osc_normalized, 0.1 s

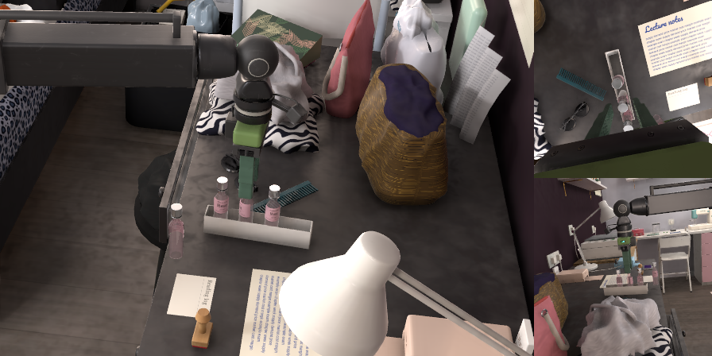R 63 -796 119, 0 -1 -100, -97 24 0, 44. Camera -1209 -650 1082, 80 -11 -60, -8 -99 7

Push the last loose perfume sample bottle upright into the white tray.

[0.000, 0.000, 0.055, 0.000, 0.000, 0.000, 0.21]
